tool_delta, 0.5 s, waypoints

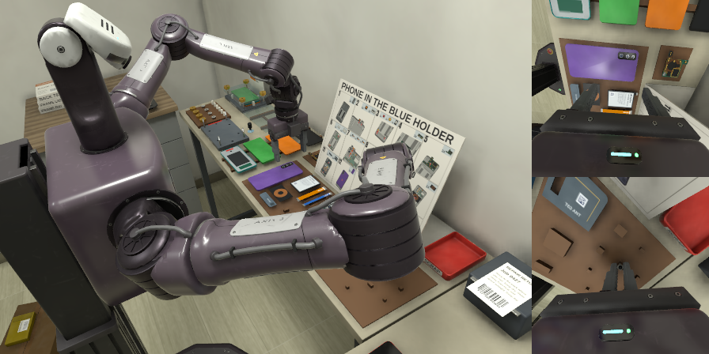R 192 694 573, 1 100 0, 95 -1 -30, 10. L 3 626 983, 0 100 0, 89 0 46, 81. Base. Camera 723, -7 58 81, 99 11 0

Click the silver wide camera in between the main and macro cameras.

R500500500500500501497 L500500500 B500500500
